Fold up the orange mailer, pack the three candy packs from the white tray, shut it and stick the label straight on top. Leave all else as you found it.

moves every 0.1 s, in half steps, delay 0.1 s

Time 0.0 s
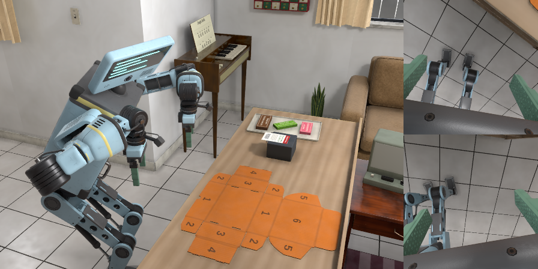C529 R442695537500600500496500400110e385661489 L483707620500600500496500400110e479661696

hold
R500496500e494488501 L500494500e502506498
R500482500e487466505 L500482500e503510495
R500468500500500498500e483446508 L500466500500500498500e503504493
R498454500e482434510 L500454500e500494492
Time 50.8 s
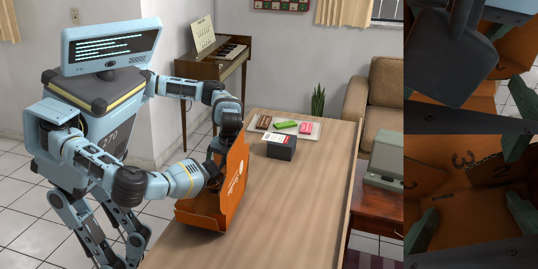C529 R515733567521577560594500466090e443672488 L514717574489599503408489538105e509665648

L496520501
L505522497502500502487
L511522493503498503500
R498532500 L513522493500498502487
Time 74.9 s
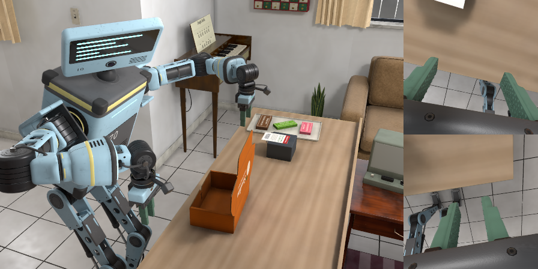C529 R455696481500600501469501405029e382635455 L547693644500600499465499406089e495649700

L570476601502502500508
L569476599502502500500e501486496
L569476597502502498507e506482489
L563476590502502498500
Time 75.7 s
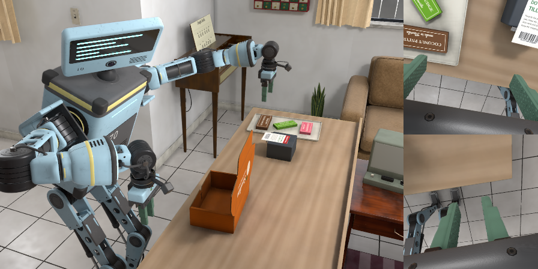C529 R456696480500600500468500405029e382635455 L575683685499600499463499407110e500643690

L523492528
hold
hold
hold
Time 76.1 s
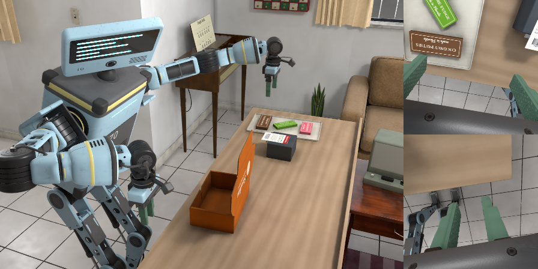C529 R455696480500600500468500405029e382635455 L578682689500600500462499408110e502642686

L502502500
hold
B500501499
B501504497
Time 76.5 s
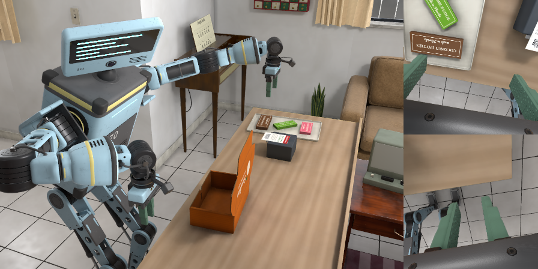C529 R455696480500600500468500405029e382635455 L578682689500600500462500408110e502642685

B502509494
B502514491
B503519488
B504523486
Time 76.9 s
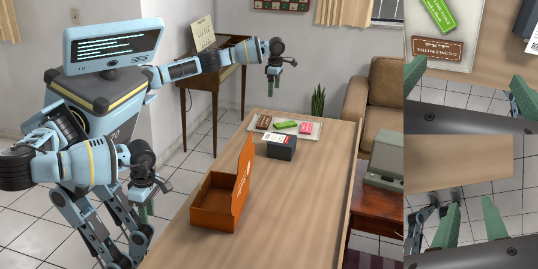C529 R455696483500600500466500406029e382635461 L582682689500600500460500408110e508642687

B505527483
B506530481
B507532479
B507534478
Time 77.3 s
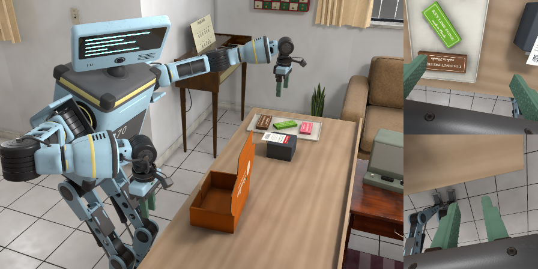C529 R456696490500600500461500408029e381635472 L594682689500600500455500411110e520642691

B507536476
B507536476
B507535477
B507535478
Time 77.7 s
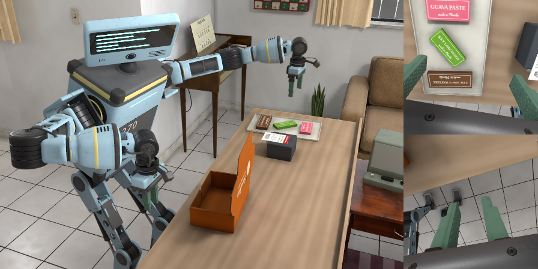C529 R457696500500600500454500411029e381635487 L611682687500600500448500415110e536642695

B506533478
B506531479
B506528481
B505525484
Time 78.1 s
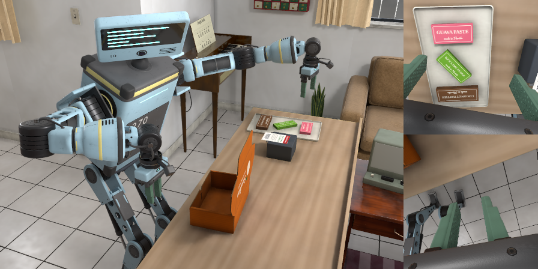C529 R458696507500600500449500414029e382635499 L623682685500600500443500418110e550642697

R500502498 B504521487
B503516490
B502512492
B501507495
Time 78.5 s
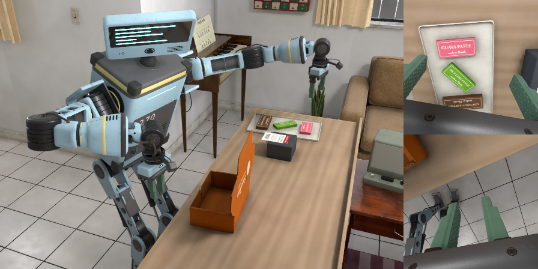C529 R460696512500600500446500416029e383635506 L631683683500600500440500420110e557642698

hold
hold
L493506504500514500497
L488516511500528500500
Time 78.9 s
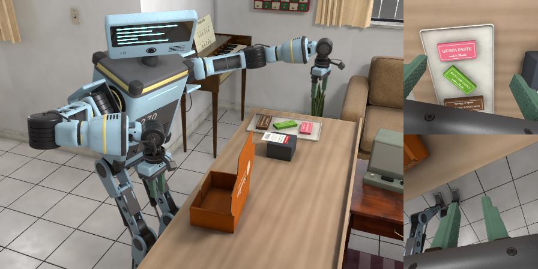C529 R460696512500600500445500416029e383635506 L631682682500600500438500421108e557642700

L485524518500540500497
L484528520500546500500
L482530518500548500497
L480528519500550500500
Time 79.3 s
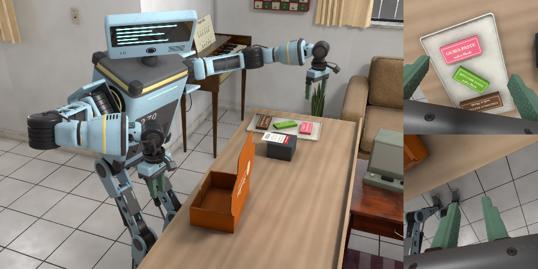C529 R460696512500600500445500416029e383635507 L627689687500600500414500448101e555647710

L480528519500550500497
L482528520500550500500
L482528520500548500497
L480528519500548500500
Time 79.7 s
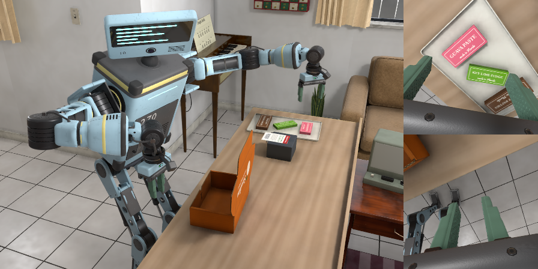C529 R460696512500600500445500416029e383635507 L624694690500600501402500480095e552650719

L480528519500550500497e487504534
L482528518500550500500
L482528518500548500497
L482528520500548500500
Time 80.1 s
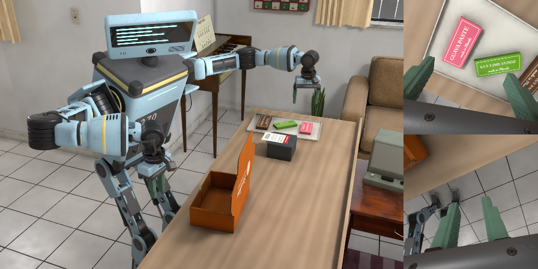C529 R460696512500600500445500416029e383635507 L619701695500600501403500523089e549652727

L482528520500550500497
L480528519500550500500
L480528519500548500497
L482528518500548500500
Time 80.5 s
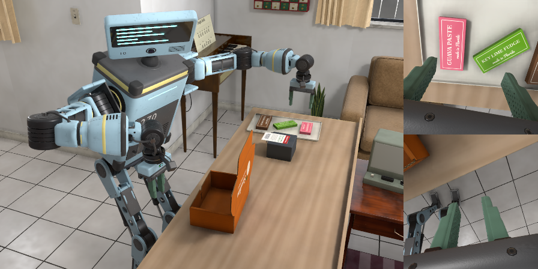C529 R460696512500600500445500416029e383635507 L615707699500600501416500554083e545654733

L482528518500550500497
L482528518500550500500
L482528518500548500497
L482528518500548500500
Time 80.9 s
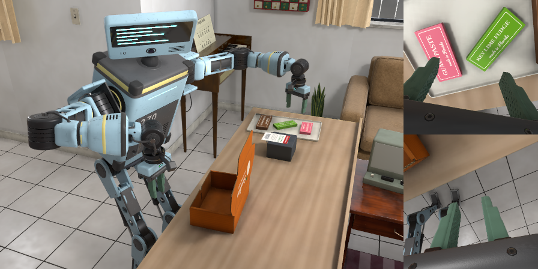C529 R460696512500600500445500416029e383635507 L611713703500600501442500581077e541655738

L484524518500542500497
L487520513500532500500
L493510508500518500497
hold
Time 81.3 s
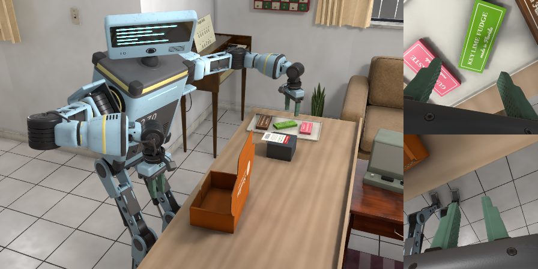C529 R460696512500600500445500416029e383635507 L607718707500600501467499594071e539655741

L500500500500500500497
hold
hold
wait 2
L498500500
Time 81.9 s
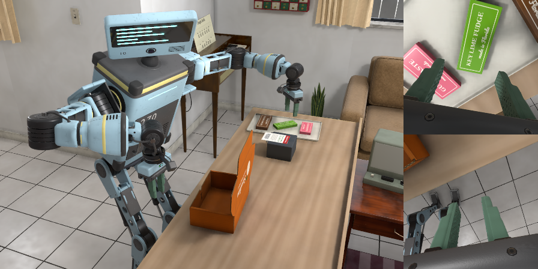C529 R460696512500600500445500416029e383635507 L607718707500600501468499595068e539655741

hold
hold
hold
L489516498
L481532498
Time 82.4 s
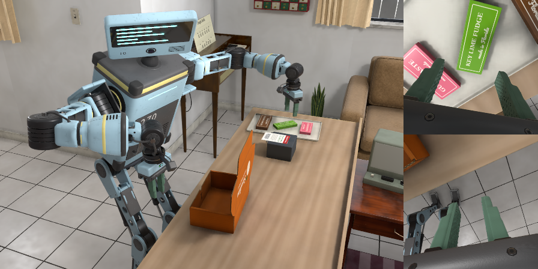C529 R460696512500600500445500416029e383635507 L607718707501600501468500595068e538656742

L475542497
L472546496
L481546498
L492540500
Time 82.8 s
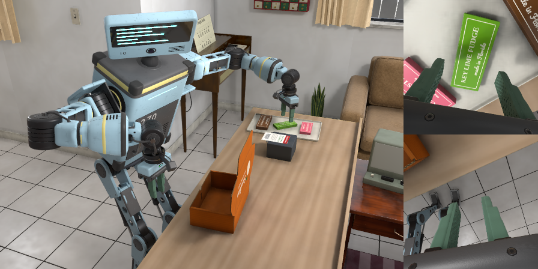C529 R460696512500600500445500416029e383635507 L601728706500600501468499595068e536657744

L498530498
L500522500
L500514500
hold
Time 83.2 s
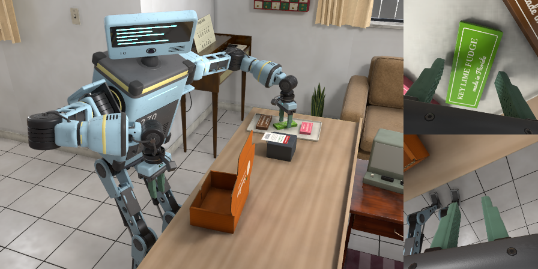C529 R460696512500600500445500416029e383635507 L601734706500600501468499595068e537657743

hold
L500498500500500500497
L500498500500500500496
hold
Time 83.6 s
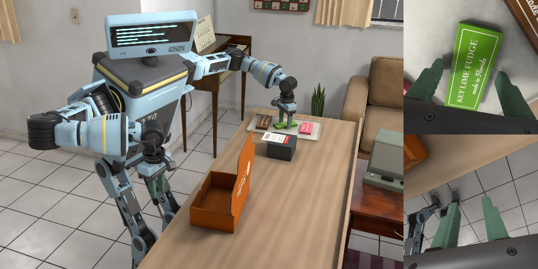C529 R460696512500600500445500416029e383635507 L601734706500600501468499595064e537657743

L500500500500500500497
hold
L500500500500500500497
hold
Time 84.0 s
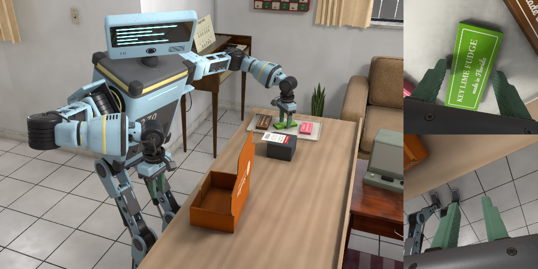C529 R460696512500600500445500416029e383635507 L601734706500600501468499595058e537657743

L500500500500500500497
hold
L500500500500500500497
hold
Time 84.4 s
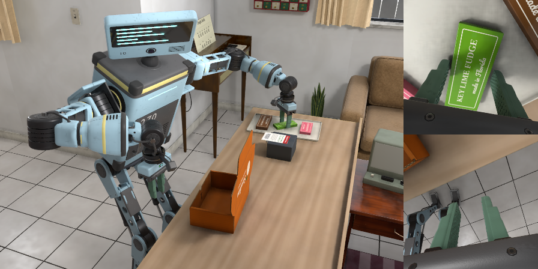C529 R460696512500600500445500416029e383635507 L601734706500600501468499595052e537657743

L500500500500500500497
hold
L500500500500500500497
hold
hold
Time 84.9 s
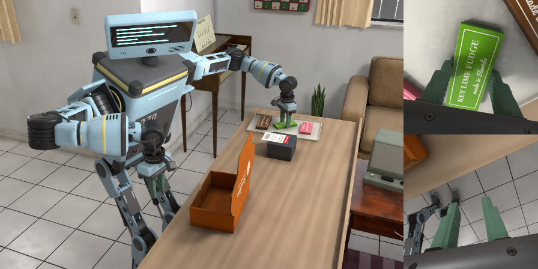C529 R460696512500600500445500416029e383635507 L601734706500600501468499595047e537657743

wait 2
L502482500
L500460498500498500500
L489436488500490500500
L477420472500482500500
